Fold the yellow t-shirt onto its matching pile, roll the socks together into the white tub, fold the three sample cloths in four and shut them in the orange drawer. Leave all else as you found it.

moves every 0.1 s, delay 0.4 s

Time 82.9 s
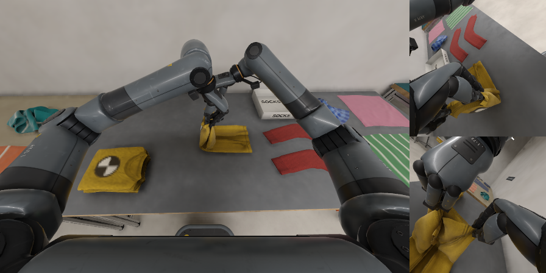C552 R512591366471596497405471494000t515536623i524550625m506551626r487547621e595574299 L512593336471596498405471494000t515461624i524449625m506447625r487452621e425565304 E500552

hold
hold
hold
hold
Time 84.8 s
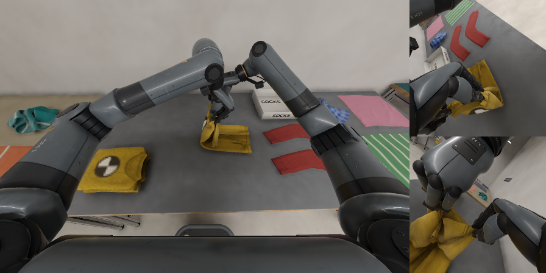C552 R517593371467594498406467494000t515536623i524550625m506551626r487547621e594574299 L518595342467594497406467494000t515461624i524449625m506447625r487452621e433563308 E500552

R518514504499501504500 L518514504500500504500
R519517503500501504500 L519516503500501504500
R519517502500501505500 L520517502500501505500
R520517500500501505500 L520517500500501505500
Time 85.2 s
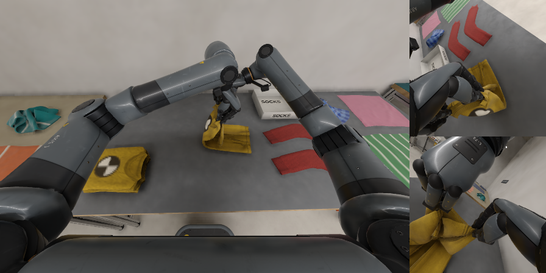C552 R523596374463593498407463494000t515536623i524550625m506551626r487547621e595575298 L524598345462593497408462494000t515461624i524449625m506447625r487453621e441562310 E500552

R520517498500501505500 L520517498500501505500
R520517496500500505500 L521516496501501505500
R520517494500500506500 L521516494501501505500
R520516493500501505500 L520517493500501505500
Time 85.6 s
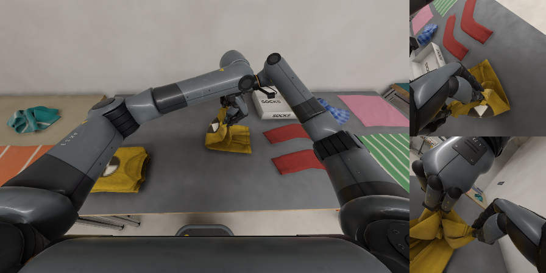C552 R531603375456590498410456496000t515537623i524550625m506551626r487547621e596578296 L532605346456590497410456495000t515461624i524449625m506447625r487453621e452562311 E500552

R519516493499501505500 L519516492500501505500
R517515493499501505500 L517515492500501504500
R515514493500501504500 L515514494500500504500
R513513494500500503500 L513512494500500504500
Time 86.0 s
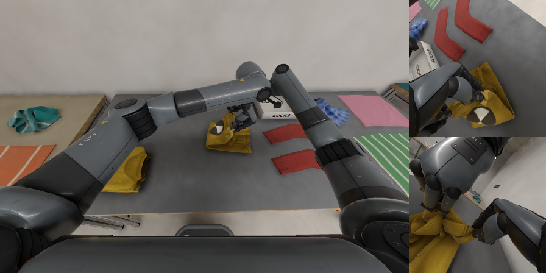C552 R540610374449586498414449496000t515537623i524550625m506552626r487547621e598582292 L540612345449586498414449497000t515461624i524449625m506447625r487453621e464562310 E500552

R512511495500500504500 L512511494500501504500e522493494
R511510495500501504500 L511511494500501504500e519492493
R509509495500501503500 L510509495501501503500e518494494
R508508495 L509508495501501503500e516496493
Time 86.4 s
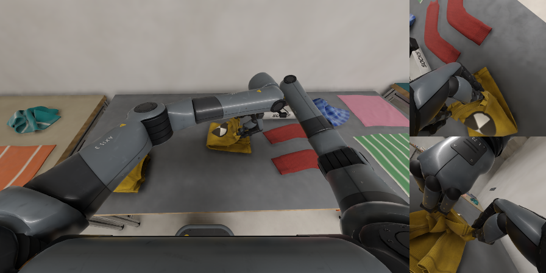C552 R547617371443582499418443498000t515537623i524550625m506552626r487547621e601586288 L548619342443582498418443498000t515461624i524449625m506447625r487453621e475563307 E500552

R507506496499500502500m500486492 L506506496e513496495
R504503498 L503503498500500501500e507497497
R500501499 L501501499
hold
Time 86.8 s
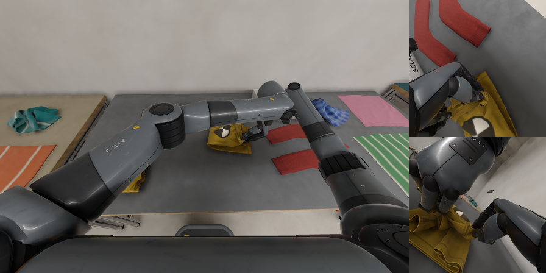C552 R552622369439579499421439499000t515537623i524550625m506552626r487547621e601588286 L552624339438578499422438499000t515460624i524449625m506447625r487453621e484560304 E500552

hold
hold
hold
hold
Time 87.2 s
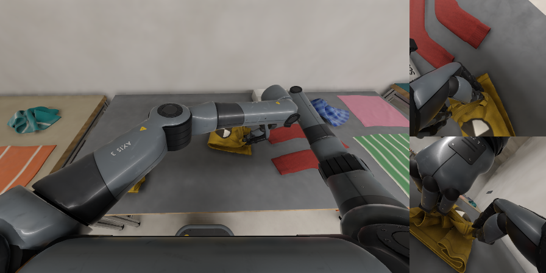C552 R554623368437578499422437499000t515537623i524550625m506552626r487547621e601589286 L554625338436577499423436499000t515460624i524449625m506447625r487453621e488559302 E500552

R501501499501502502500 L499501500500500501500
R502502498501504504500 L497502499e501497502
R503503496500505506500 L497502498500500501500e497496502
R502503496500506508500 L496502498500500501500e497495503
R502504496501506508500 L495503498500500501500e497495503
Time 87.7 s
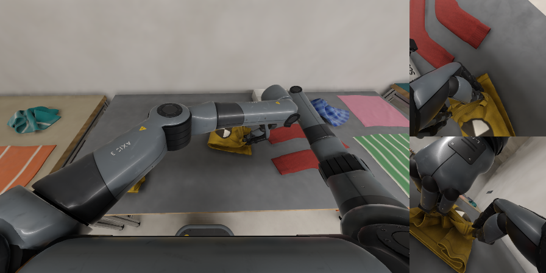C552 R553623368437578499422437499000t515537623i524550625m506552626r487547621e601589286 L554625338436577499423436499000t515460624i524449625m506447625r487453621e487559302 E500552

R502504496501506508500t507536482 L495503498500500502500e497495501
R502503497501506507500 L496503498e498495501
R502503497500505505500 L497502498e499496502
R501501498500502503500 L498501499e501497502
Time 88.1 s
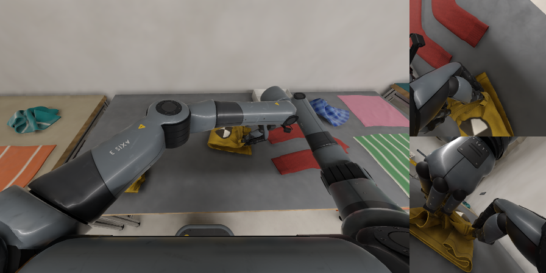C552 R554624367430571505429430505000t515537623i524550625m506552626r487547621e603592281 L552626338435576499424435499000t515460624i524449625m506447625r487453621e487558303 E500552

Le501499501
hold
hold
hold
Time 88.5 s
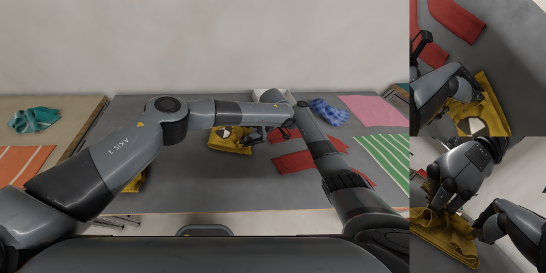C552 R555626366425565511436424509000t515537623i524550625m506552626r487547621e604596276 L551627337433575499425433499000t515460624i524449625m506447625r487453621e486556304 E500552

Rt506532485i498481491m500489494r500503500 Lt507465482i498519490m500510494r500497501
R499500500t504513494i500498498m500503497r499508500 L500499500500500501500t504487493i500502497m500497498r499492500e504497499
Rt502489500i502520501m500515499r498527502e502498499 Lt502513499i502483500m500481500r498476501e504493499
Rt502480501i502525500m500518500r497528501 L501499499t502523500i502478500m500479500r498475500
R501499500t502476501i502524498m500516499r498518499 Lt502528501i502477500m500481500
R501500499t500486501i501512499m500513499 Lt500515500i501488499m500492499r499492499
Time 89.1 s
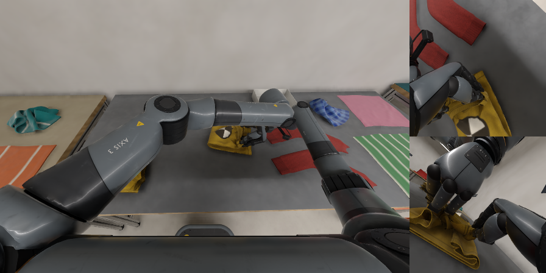C552 R555625366424564511436423509000t515537623i524550625m506552626r487548621e604597276 L551627337433575499425433499000t515460624i524449625m506447625r487452621e486555304 E500552

Rt500496500i500503500m500507500 L500499500t500504500i500496500m500498500
R501500499m500503500 L501499499
R501499499 L502499499i500501500
R501499499t500501500i500499500 L502499499
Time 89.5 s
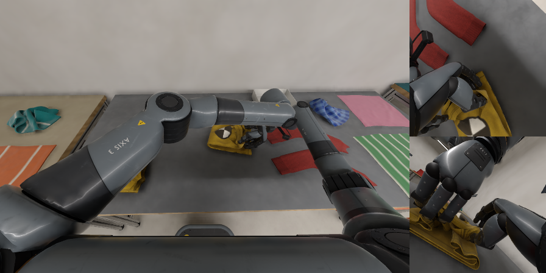C552 R555625366424564511436423509034t517521623i526573625m506570625r485575622e604596276 L551627337433574499426433499035t517479624i526427625m506426625r485427621e487554303 E500552

R502498500 L502498500500500499500
R504498500 L503498500500500498500
R506498499500500499500 L504498500500499497500
R507498499 L506497499500498497500
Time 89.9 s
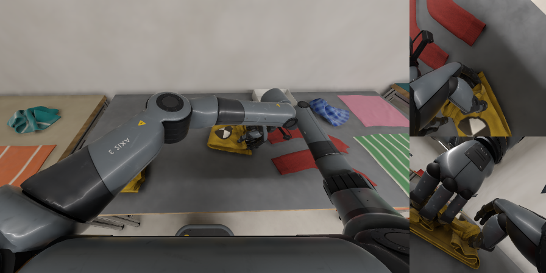C552 R555625365424564511436423509043t517517623i526576625m506576624r485576621e604596276 L551627337433574499426433499043t517483624i526423625m506424625r485424621e487554303 E500552

R508497498500500499500 L507497499500498497500
R507497498 L506497499500498496500
R505499499 L504498499
L501499500
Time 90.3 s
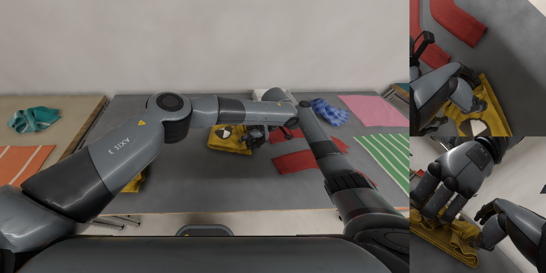C552 R557625365425565511436424509043t517517623i526576625m506576624r485576621e605596275 L553626337435576499424435499042t517483624i526424624m506424625r485424621e487553303 E500552

hold
R499499500
hold
hold
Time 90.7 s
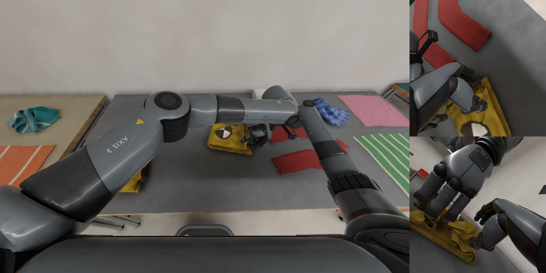C552 R560624365425565511435424509042t517517623i526576625m506576624r485576621e606595275 L555625336438579497421438496042t517483624i526424624m506424625r485424621e487553303 E500552

R500499500500500498500t500499500i500501500m500501500r500502500 L499497500500500499500
R500499499499500497500t500493500i501507500m500507500r499507500 L499494500
R500498499499500496500t500488500i501512500m500512500r499512500 L499492500500500498500e494493504
R500498499500500496500t500484500i502516500m500516500r499516500 L499491499500500497500e491491505
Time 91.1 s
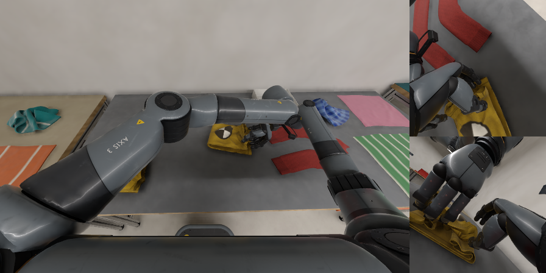C552 R560624365425565511435424509042t517517623i526576625m506576624r485576621e606595275 L556625336438579497421438496042t517483624i526424624m506424625r485424621e487553303 E500552

R499497499500500496500t500487500i501512500m500512500r499512500 L498490501501500496500
R499497499499500496500 L498490501500500496500
R499498499499500495500 L497491500500500496500
R499497499499500495500 L497490501500500495500
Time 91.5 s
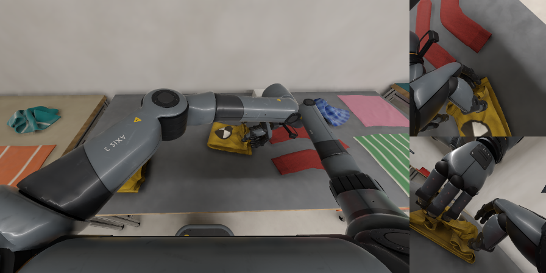C552 R560623364428568510432427510055t517511624i527583625m506583624r484583621e607594274 L555623336440580497420440497042t517483624i526424624m506424625r485424621e485551304 E500552

R499497499499501495500 L496490501500500494500
R499497499499501494500 L496490501500500494500
R500497499499500493500 L495490501500500493500
R499497499499500493500 L493490502500500492500
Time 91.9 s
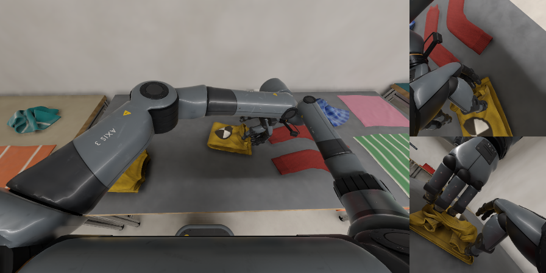C552 R560622364432573510428432510080t517499624i528594625m506595624r483594621e609593273 L555619336444583498417444496042t517483624i526424624m506424625r485424621e480549307 E500552

R498498499499500493500 L489489504501501490500
R497497499499500493500e507491500 L485489505501501489500
R496497498499500492500 L480489507500502488500
R496497498499500492500 L476489509500503487500
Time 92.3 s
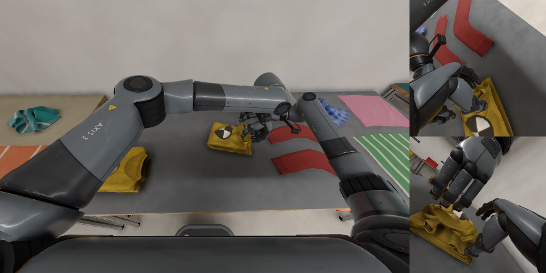C552 R560621364439579509422438512080t517498624i528594625m506595624r483595621e611591273 L553615337453588498412453496042t517483624i526424624m506424625r485424621e472547310 E500552

R496497499499500492500 L473490510500503485500e453505499
R495497499499500491500 L471490511499503484500
R495498498499500491500 L469491512499504484500
R495498498499500491500 L469493513499504484500
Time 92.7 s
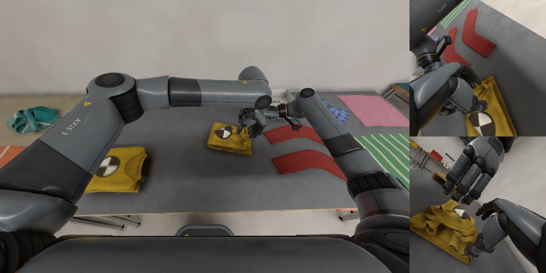C552 R559621363448585508416448513080t517498624i528594625m506595624r483595621e614588272 L548611339468595500405468497042t517483624i526424624m506424625r485424621e457548312 E500552

R495498499499500492500 L471495512499504485500
R496498499499500492500 L473496512498504485500
R497499499499500492500 L475498511498503486500
R497499499499500493500 L477501511499502486500
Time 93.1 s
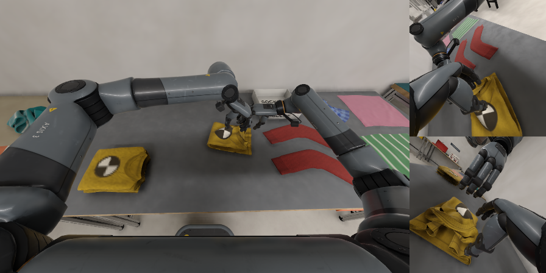C552 R558620363460591506410459514080t517498624i528594625m506595624r483595621e616585273 L537606344491600501400491502042t517483624i526424624m506424625r485424621e436551310 E500552

R496500499499499493500 L478504510499503486500e482515488
R496501498499500493500 L478506510498503487500e487517489
R497501499499500493500 L479507510498503487500e490519489
R497501499499500493500 L480509510498503487500
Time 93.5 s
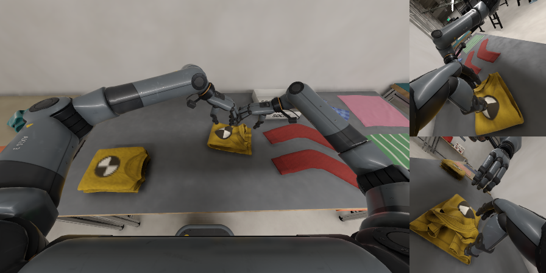C552 R557620362472596505405471514080t517498624i528594625m506595624r483595621e617582274 L525605349513599499401514507042t517483624i526424624m506424625r485424621e422559304 E500552

R497501499499500494500 L481510510498503488500
R497501498499500494500 L483511509498503489500
R498502499499500495500 L485512508498502489500
R498503499499500495500 L486512507498502490500
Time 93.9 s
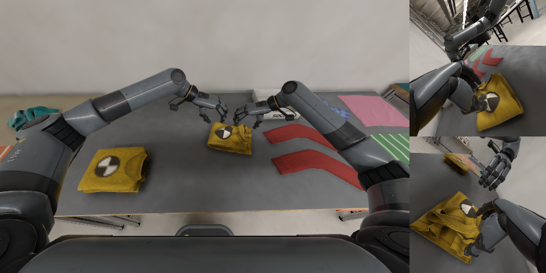C552 R555620361482598503403481514080t517498624i528594625m506595624r483595621e617580276 L517607353533594497406533511042t517483624i526424624m506424625r485424621e415567299 E500552

R498503499499500496500 L488511506498501491500
R499502500500500497500 L491510505499501492500
R500503500500500497500 L492510504499500493500
R500503499 L494510502499500494500
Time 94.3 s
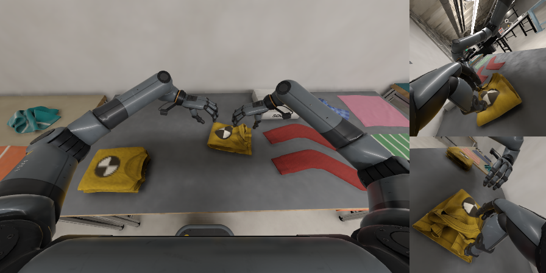C552 R555621361491600502402490515080t517498624i528594625m506595624r483595621e616578278 L510611357549587493414550513042t517483624i526424624m506424625r485424621e415575296 E500552

R499503499500500498500 L494509502499500494500
R500504500500500498500 L495509502499500495500
R500505500499499498500 L496509502499500496500
R500505500 L497509502499500496500
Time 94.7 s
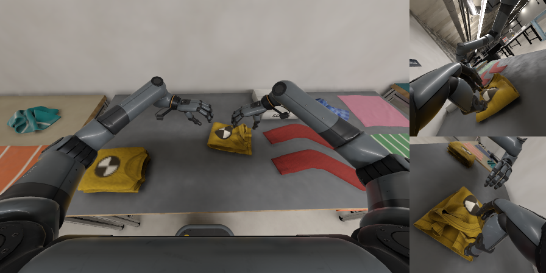C552 R554622361496600501401496515080t517498624i528594625m506595624r483595621e616578279 L506616359559580490421560513042t517483624i526424624m506424625r485424621e417581294 E500552

R500505500500500499500 L497509501499500496500
R500504500 L498508501500500497500
R500504500500500499500 L499507500500500498500
R501504500 L499506500500500498500
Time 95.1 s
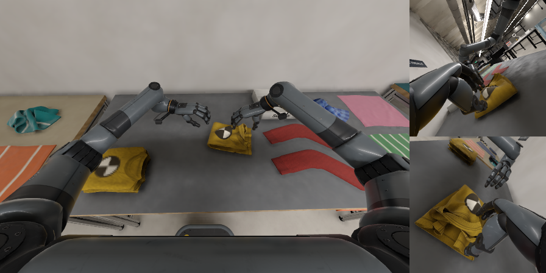C552 R554624361499600500401499514080t517498624i528594625m506595624r483595621e615578279 L504619360565575490426566512042t517483624i526424624m506424625r485424621e419584293 E500552

hold
hold
hold
L500500500
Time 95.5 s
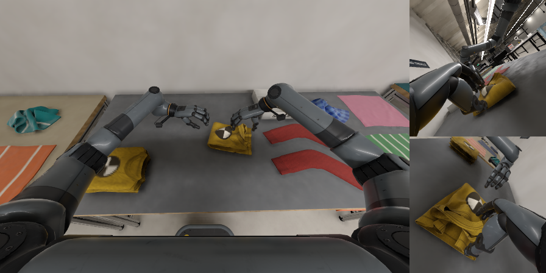C552 R554626361500600500401500514080t517498624i528594625m506595624r483595621e615578280 L503623360569572489429570512042t517483624i526424624m506424625r485424621e421587293 E500552

R503500499
R506501499
R508502499500500499500
R510502498
R511502498500500499500
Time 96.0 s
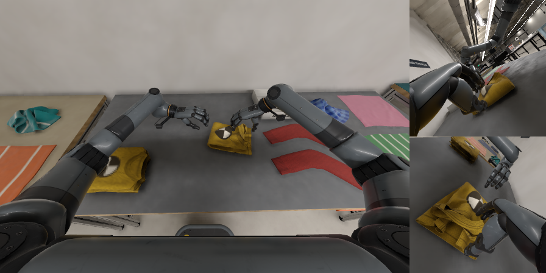C552 R554627361500600500401500514080t517498624i528594625m506595624r483595621e615579280 L503624360570571489430571512042t517483624i526424624m506424625r485424621e422587293 E500552

R512501498
R513501498500500499500
R513501498
R512500498
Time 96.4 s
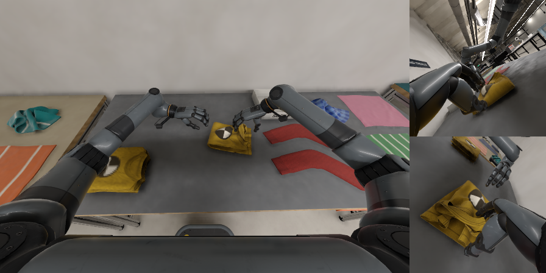C552 R558627360501600500401501514080t517498624i528594625m506595624r483595621e616578278 L503624360570571489430571512042t517483624i526424624m506424625r485424621e422587293 E500552

R512500498499500499500
R511500499e504494498
R510500499
R510499499
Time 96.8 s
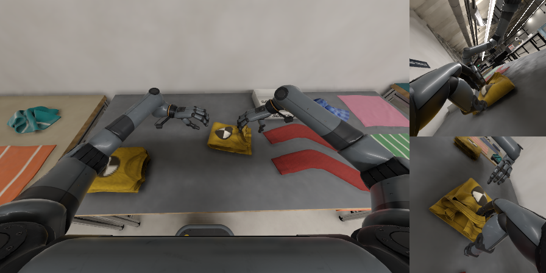C552 R563628359502600500401502514080t517498624i528594625m506595624r483595621e618577276 L503624360570571489430571512042t517483624i526424624m506424625r485424621e422587293 E500552

R508500498
hold
R501500500
hold
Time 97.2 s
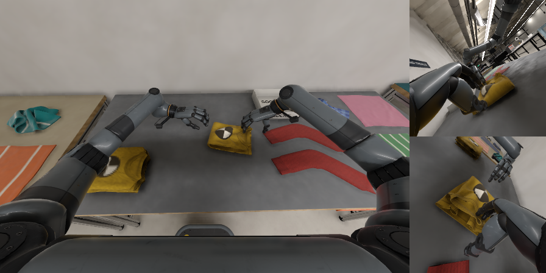C552 R568628359503600500401503514080t517498624i528594625m506595624r483595621e619576275 L503624360570571489430571512042t517483624i526424624m506424625r485424621e422587293 E500552

hold
R499500500500500498500 L502501500499501500500t500501500i500499500m500499500r500498500
R499500500500500497500 L505503499t500504500i500496500m500496500r500496500
R498500500500500497500 L507505499500502500500
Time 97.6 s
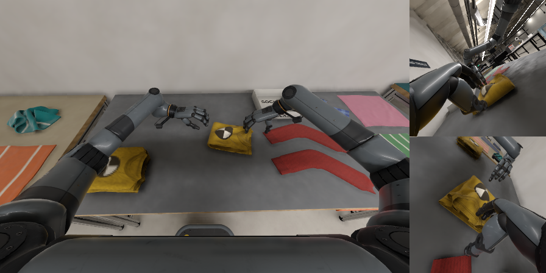C552 R570628359503600499401503514080t517498624i528594625m506595624r483595621e620575274 L503624360570571489430571512042t517483624i526424624m506424625r485424621e422587293 E500552

R498500500500500496500 L507506499
R497500500499500495500 L509505499500501500500r500499500
R497500500499500496500 L509506499500501500500e507498505
R497500500500500496500 L509505499500502500500
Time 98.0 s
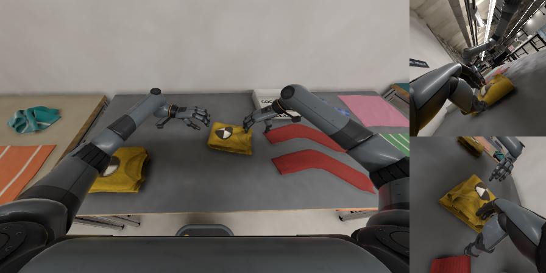C552 R570628359506600499401506514080t517498624i528594625m506595624r483595621e620575275 L504625360570571488430571512046t517485624i526422624m506421625r485421621e423587294 E500552

R496501500500500495500 L510504498
R496502500499500495500 L510504497500501500500
R497503500499500496500 L508504498
R497504500500500497500 L507503499
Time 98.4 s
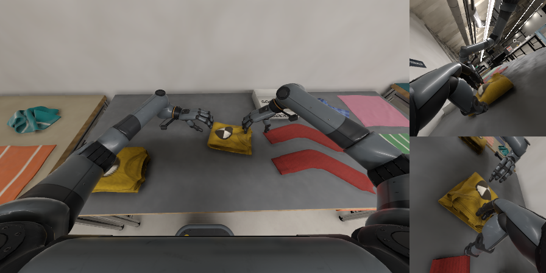C552 R569628359512599498402512514080t517498624i528594625m506595624r483595621e619574276 L508627360569571486431571514050t517486624i527420624m506420625r484420621e427588295 E500552

R498504500500500497500 L507503499
R499503500
L501500499500501500500
hold
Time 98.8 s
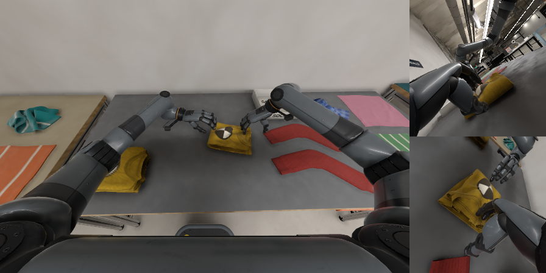C552 R568629359519598498403519514080t517498624i528594625m506595624r483595621e618574278 L512629359569571485431571515050t517487624i527420624m506420625r484420621e430588296 E500552

R500500500 L500500500500500500500
hold
Rm500501501 L500501500
L501502500
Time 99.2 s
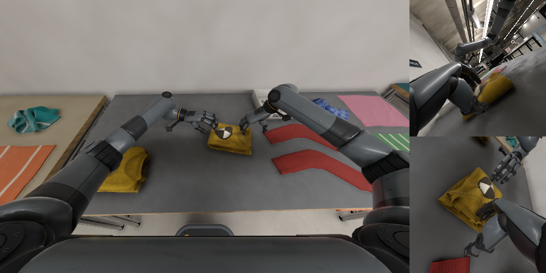C552 R567630359521598498403521514080t517498624i528594625m506595624r483595621e617575279 L513629359569571484431571515050t517487624i527420624m506420625r484420621e431588296 E500552

L501502500
L501502499
Ri500501500 L501502499
Ri500501499 L501503500
Rm500500499 L501503500
L501503500
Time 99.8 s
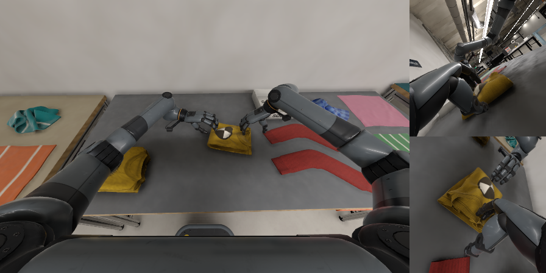C552 R568630359521598498403521514080t517498624i528594625m506595625r483595621e617575279 L513630359569571485431571515050t517487624i527420624m506420625r484420621e431588296 E500552

L501503500
L500500500
Rm500501500
Ri500500501
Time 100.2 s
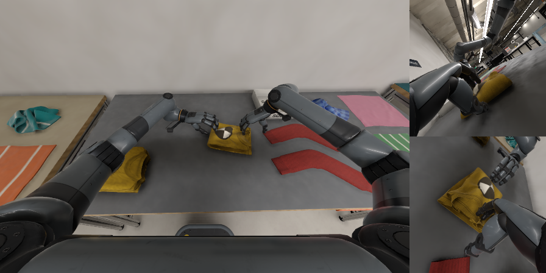C552 R568630359521598498403521514080t517498624i528595624m506595625r483595621e617575279 L514631358569571485431571515050t517487624i527420624m506420625r484420621e432589297 E500552

hold
hold
Rm500500501
Lt500499500m500501500
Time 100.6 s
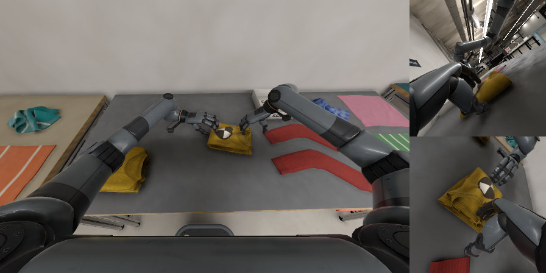C552 R568630359521598498403521514080t517498624i528595624m506595624r483595621e617575279 L514632358569571485431571515049t517486624i527420624m506420625r484420621e432589296 E500552

L501500500t500495500i500505500m500505500r500505500
L504500499
L505500499t500495500i500505500m500505500r500505500
L505501499t500496500i500504500m500505500r500505500
L505501499t500496500i500504500m500505500r500505500
R500500500 L505501499t500496500i500504500m500505500r500505500
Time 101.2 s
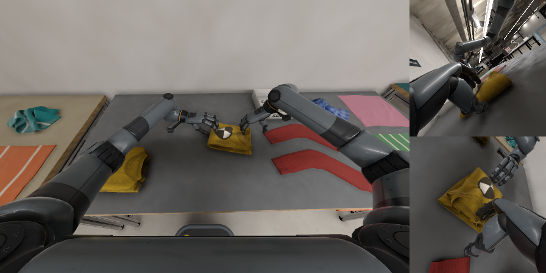C552 R568630359521598498403521514080t517498624i528595625m506595625r483595621e617575279 L514632358569571485431571515044t517484624i526423624m506423625r485423621e433589296 E500552

Rm500501499 L504501499t500496500i500504500m500505500r500505500
L503501499t500496500i500504500m500505500r500505500
Ri500500499 L502501499t500496500i500504500m500505500r500505500
L502501499t500495500i500504500m500506500r500505500
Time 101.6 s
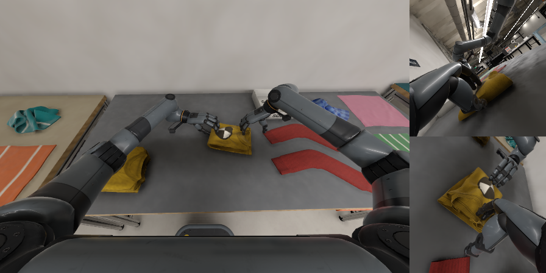C552 R567630359521598498403521514080t517498624i528595625m506595625r483595621e617575279 L517632358569571485431571515034t517479624i526428624m506429625r485429621e434589297 E500552

L503501499t500495500i500504500m500506500r500505500
L503501499t500495500i500504500m500506500r500505500
L502502500t500495500i500504500m500506500r500505500
Ri500500501 L502502500t500495500i500504500m500506500r500505500
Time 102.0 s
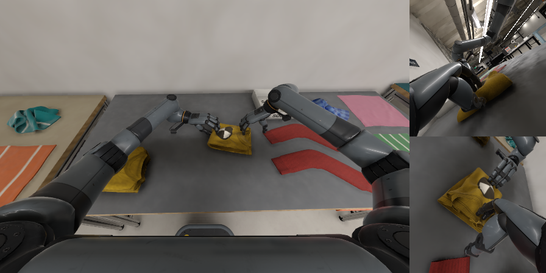C552 R568630359521598498403521514080t517498624i528595625m506595624r483595621e617575279 L518632358569571485431571515024t517474624i525433624m506435625r486435621e434590297 E500552

Rm500500501 L502502500t500495500i500505500m500506500r500505500
L502502499t500495500i500505500m500506499r500505500
L501502499t500495500i500505500m500506499r500505500
L501503500t500494500i499506500m500506500r500505500
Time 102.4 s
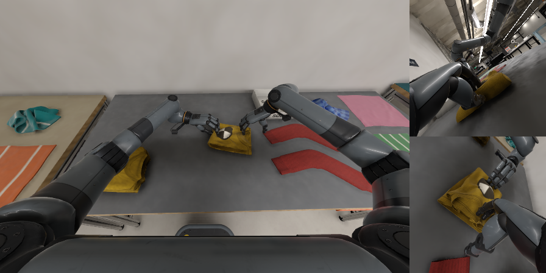C552 R568630359521598498403521514081t517498624i528595624m506595624r483595621e617575279 L519633357569571485431571515011t517468624i525438625m506443625r486441621e435590297 E500552

Lt500493499i499506499m500506499r500505500
Lt500497499i499508499r500504500
L500501500i499508499m500503498
Lt501485496i499507497m500506497
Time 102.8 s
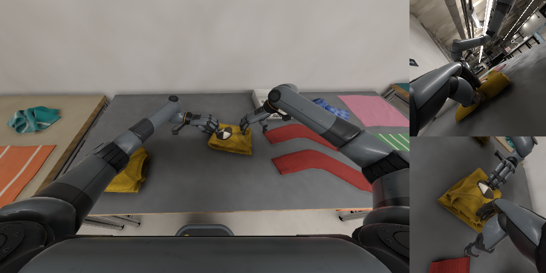C552 R568630359521598498403521514080t517498624i528595625m506595625r483595621e617575279 L519634357569571485431571515003t517465624i524442625m506448626r487447621e436590297 E500552

Ri500500499 Lt503471489i499514493m500510495
Rm500500499 Lt505459480i498520489m500514492
Lt505459479i498522489
Lm500516491
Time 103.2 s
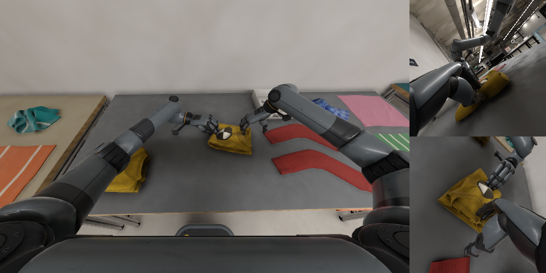C552 R568630359521598498403521514080t517498624i528595625m506595625r483595621e617575279 L520634357569571485431571515002t517466625i524446626m506449626r487452621e436590297 E500552

Ri500500501
R500499500 L500499500
R500494500e500494500 L500494500e498493500
R500486500e500486500 L500487500e499485500
R500479500e500480500 L500479500e499480500
R500475500e500479500 L500475499e497480499
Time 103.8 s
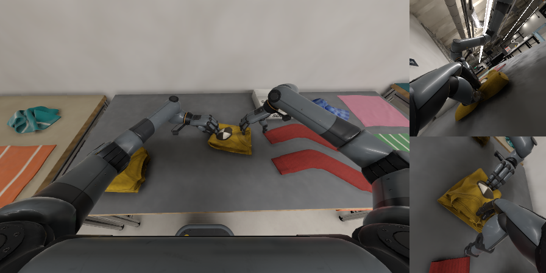C552 R568630359521598498403521514080t517498624i528595624m506595624r483595621e617575279 L520634357569571485431571515000t517462624i524445625m506447627r487452621e436590297 E500552

R500477500e500480500 L500476499e497481499
R500480500e500480500 L500480500e499481499
R500482500e500481500 L500482500e500481500
R500482500e500482500 L500482500e500481500
